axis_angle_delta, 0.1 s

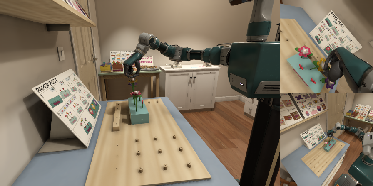R 589 -110 215, -1 0 -100, 87 50 -1, 0, tips 17 39 107, 19 52 109, 7 43 74, -10 40 66, -22 39 59. Base. Camera 490 691 404, 7 -94 -32, -100 -7 -3

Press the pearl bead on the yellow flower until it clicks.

position: 0.0 0.0 -0.5; gripper: 0.1; thumb: 0.0 0.3 -0.1; index: 0.0 -0.2 -0.1; middle: 0.0 0.0 0.0; ring: 0.0 0.0 -0.1; little: 0.0 0.0 0.0
